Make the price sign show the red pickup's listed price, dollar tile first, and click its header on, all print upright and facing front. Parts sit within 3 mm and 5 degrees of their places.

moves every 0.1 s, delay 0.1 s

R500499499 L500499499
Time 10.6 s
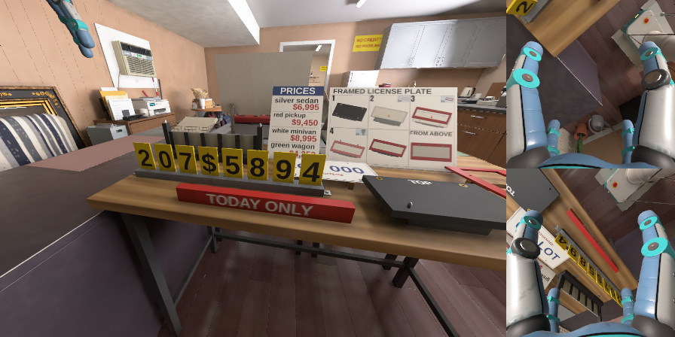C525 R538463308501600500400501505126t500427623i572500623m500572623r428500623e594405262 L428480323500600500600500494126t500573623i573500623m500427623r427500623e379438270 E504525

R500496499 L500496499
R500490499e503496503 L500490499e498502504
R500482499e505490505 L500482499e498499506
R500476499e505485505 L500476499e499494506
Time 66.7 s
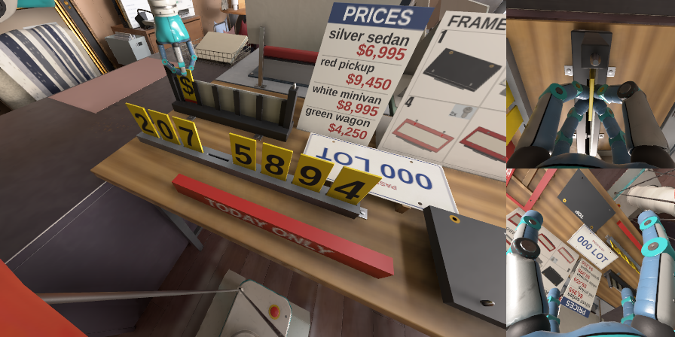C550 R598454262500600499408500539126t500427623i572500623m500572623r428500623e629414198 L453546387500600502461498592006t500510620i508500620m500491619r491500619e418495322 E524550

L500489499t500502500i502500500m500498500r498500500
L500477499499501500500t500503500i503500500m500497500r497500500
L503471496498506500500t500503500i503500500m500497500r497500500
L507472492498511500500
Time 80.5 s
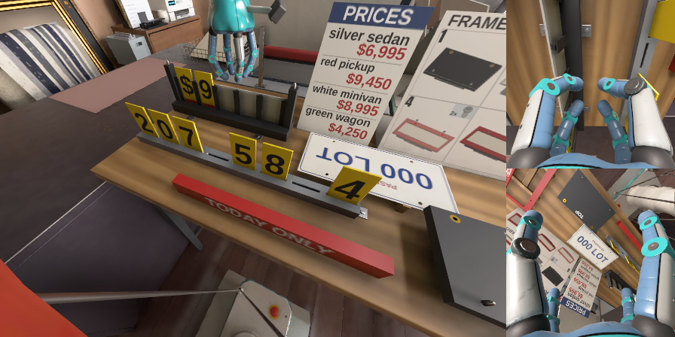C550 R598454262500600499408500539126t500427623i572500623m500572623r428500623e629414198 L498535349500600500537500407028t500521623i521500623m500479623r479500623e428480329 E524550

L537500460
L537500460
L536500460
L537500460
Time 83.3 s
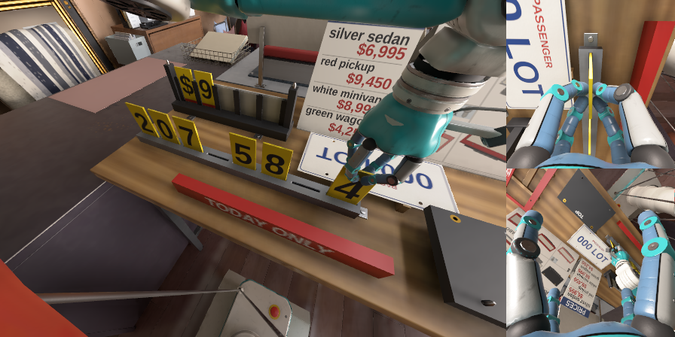C550 R598454262500600499408500539126t500427623i572500623m500572623r428500623e629414198 L549551295500600500537500407009t500511624i511500624m500489624r489500624e478493312 E524550

Lt500497498i496500498m500503498r503500498
Lt500492496i489500494m500510494r510500494
Lt500487493i482500489m500517489r517500489
Lt500486491i479500486m500520487r519500487
Lt500487492i480500487m500519488
Li481500488
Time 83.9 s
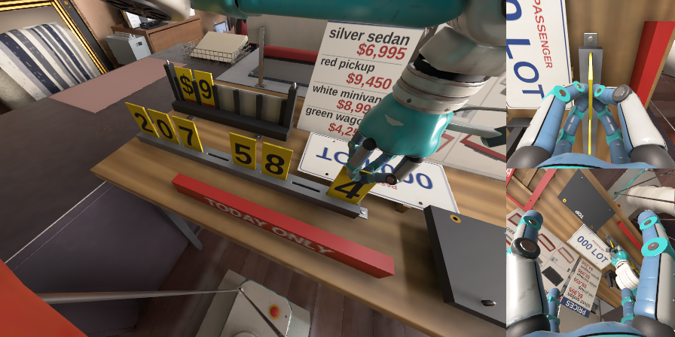C550 R598454262500600499408500539126t500427623i572500623m500572623r428500623e629414198 L549551295500600500537500407004t500508623i508500623m500491623r492500622e478493312 E524550

Lr517500489
L500497499
L500487499
L500474500
L501462503
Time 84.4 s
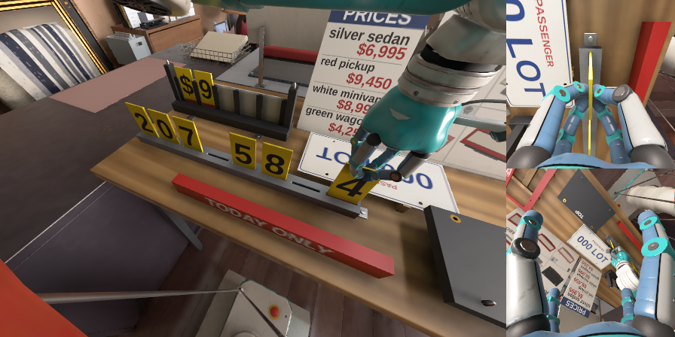C550 R598454262500600499408500539126t500427623i572500623m500572623r428500623e629414198 L549545295500600500537500407004t500508623i508500623m500491623r492500622e479490314 E524550

L502455507
L502451514
L499453519e498476509
L487465527e486485513
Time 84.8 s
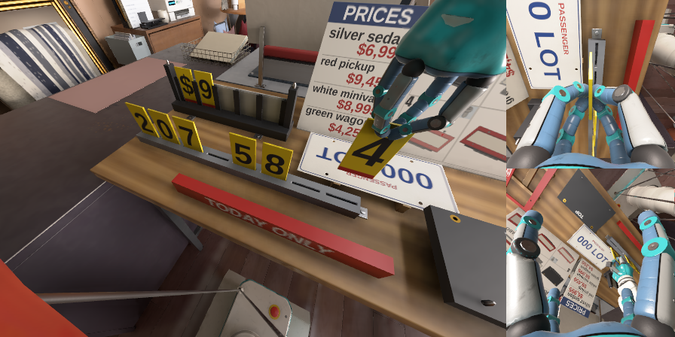C550 R598454262500600499408500539126t500427623i572500623m500572623r428500623e629414198 L549526301500600500537500407004t500508623i508500623m500491623r492500622e479479317 E524550

L474479533
L465490537
L462496537
L462499535
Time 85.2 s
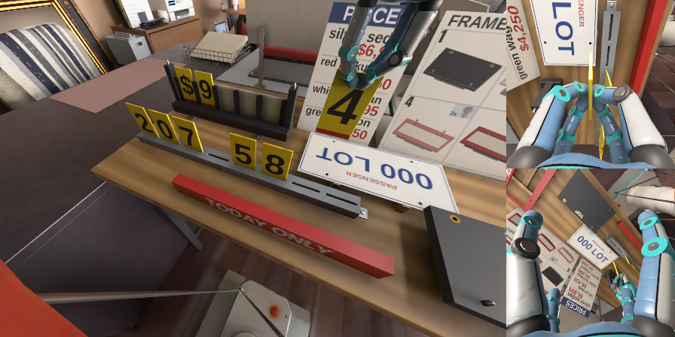C550 R598454262500600499408500539126t500427623i572500623m500572623r428500623e629414198 L536521317500600500537500407004t500508623i508500623m500491623r492500622e464477325 E524550

L461499535
L461499536
L461499536499500500500e462501507
L461499536e463500505
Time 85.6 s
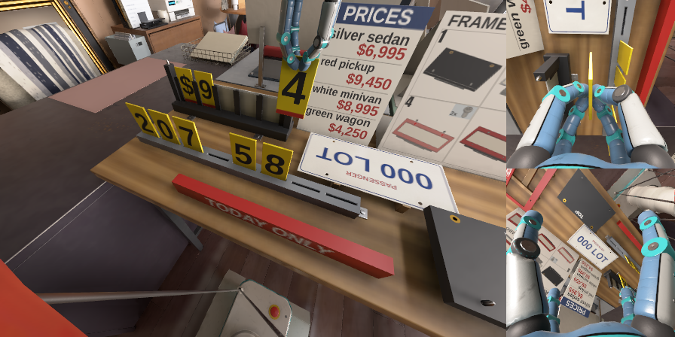C550 R598454262500600499408500539126t500427623i572500623m500572623r428500623e629414198 L519521333500600500537500407004t500508623i508500623m500491623r492500622e447477330 E524550

L461499536e465498503
L461499536e467498501
L461499536
L461499536
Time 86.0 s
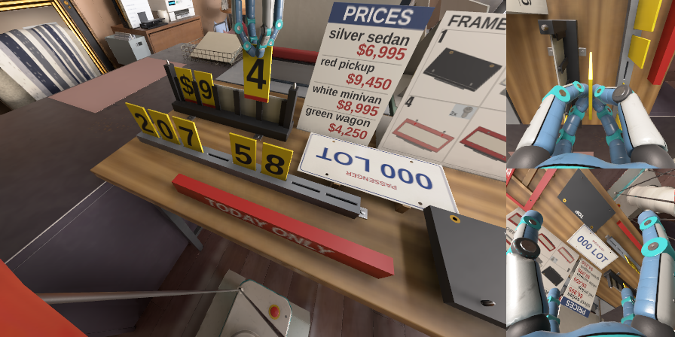C550 R598454262500600499408500539126t500427623i572500623m500572623r428500623e629414198 L502521349500600499537499407004t500508623i508500623m500491623r492500622e432476330 E524550

L462499536
L463500537
L467502537
L481505533
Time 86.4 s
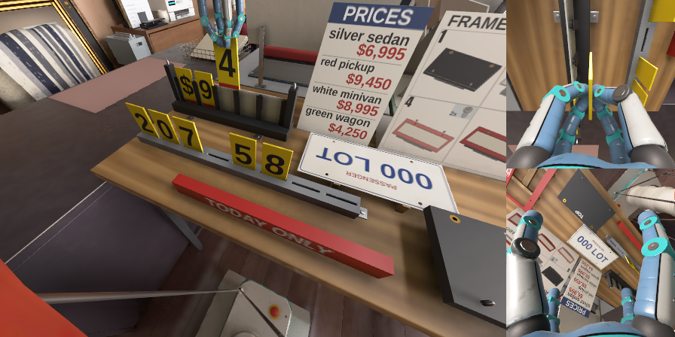C550 R598454262500600499408500539126t500427623i572500623m500572623r428500623e629414198 L486522365500600499537499407004t500508623i508500623m500491623r492500622e423474330 E524550

L495507527
L502504515
L501501504
Li481501488m501518489r517501490
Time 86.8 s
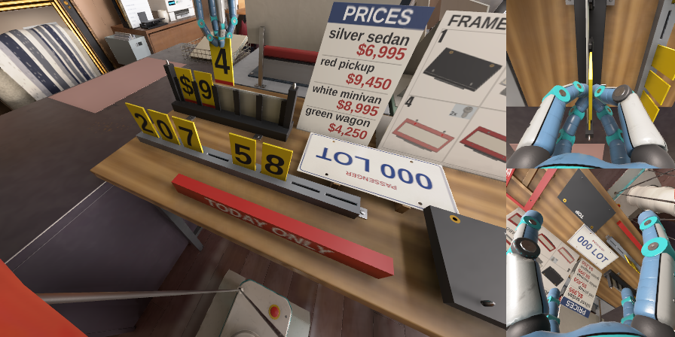C550 R598454262500600499408500539126t500427623i572500623m500572623r428500623e629414198 L485524373500600499537499407004t500508623i508500623m500491623r492500622e426474330 E524550

Li481501488m501518489r517501490
L500499499i481501488m501518489r517501490
L500501500501500500500i481501488m501518488r517501489
L500504499502501499500i481501488m501518488r517501489
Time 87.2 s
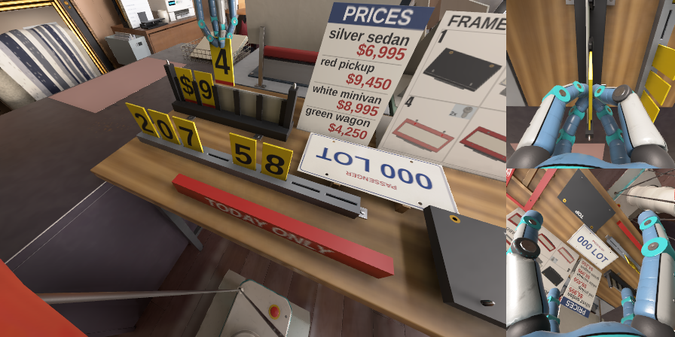C550 R598454262500600499408500539126t500427623i572500623m500572623r428500623e629414198 L485525373500600500537500407003t500508623i508500623m500491623r492500623e426474330 E524550

L499504499i481501488m501518488r517501489
L500504499i481501488m501518488r517501489
L500506499i481501488m502518488r517501489
L500509499i481501488m502518488r517501489
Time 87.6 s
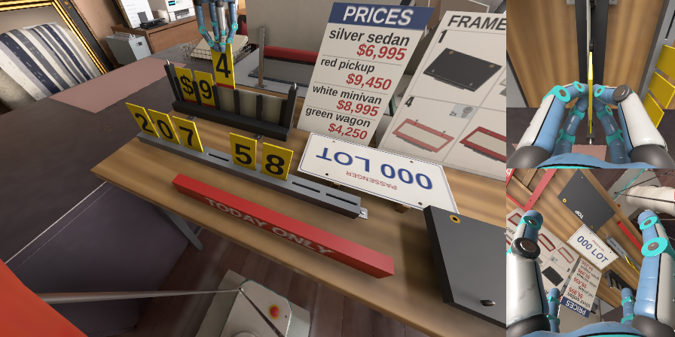C550 R598454262500600499408500539126t500427623i572500623m500572623r428500623e629414198 L485528373501600501536501407003t500508623i508500623m500492622r492500622e425475330 E524550

L500514499i481501488m502518488r517501489
L500519499i481501488m502518488r517501489
L499523499i481501488m502518489r517501490
L499523500i481501488m502518489r517501490
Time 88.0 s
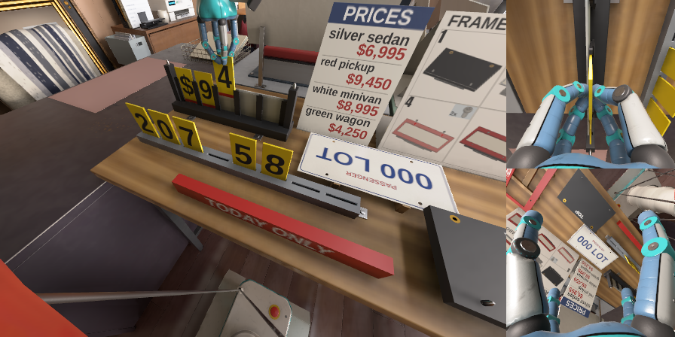C550 R598454262500600499408500539126t500427623i572500623m500572623r428500623e629414198 L485536373501600501536501407003t500508623i508500623m500492622r492500622e426479329 E524550

L500521499i481501488m502518489r517501490
L500518499i481501488m502518488r517501489
L499513500i481501488m502518488r517501489
L499508499i481501488m502518488r517501489
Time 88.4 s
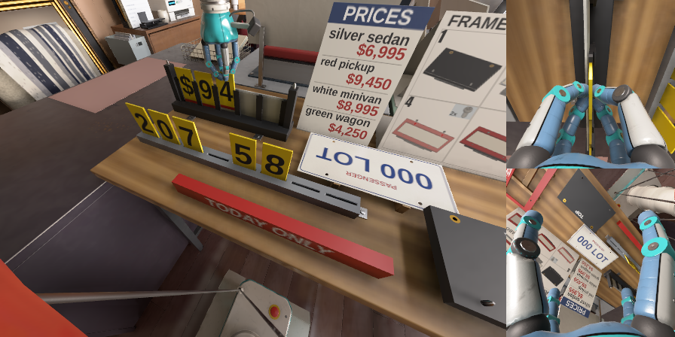C550 R598454262500600499408500539126t500427623i572500623m500572623r428500623e629414198 L485544373501600501536501407003t500508623i508500623m500491622r492500623e427483328 E524550

Li481501488m502518488r517501489
Li481501488m502518488r517501489
Li481501488m502518488r517501489
L500499500i481501488m502518489r517501490
Li481501488m502518489r517501490
Li481501488m502518489r517501489
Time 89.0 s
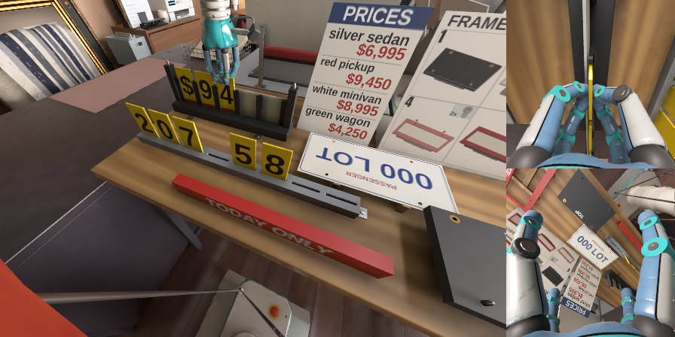C550 R598454262500600499408500539126t500427623i572500623m500572623r428500623e629414198 L485545373501600501536501407003t500508623i508500623m500491623r492500623e427484328 E524550

Lt500490494i485501491m502514491r513501492
Lt500497499i495500498m501505498r505500498
Lt500501500i501500500m500499500r499500500
Lt500502500i502500500m500498500r498500500
Lt500503499i503500499m500497499r497500499
Lt500504499i504500499m500496499r496500499
Lt500508500i508500500m500492500r492500500
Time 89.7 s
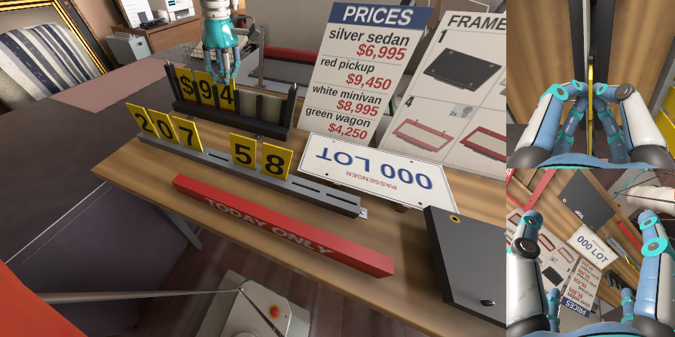C550 R598454262500600499408500539126t500427623i572500623m500572623r428500623e629414198 L485546373501600501536501407011t500512622i512500622m500488622r488500622e427484328 E524550

hold
Lt500504501i505500501m500496501r495500501
Lr498500501
L500496499t500503500i503500500m500497500r497500500
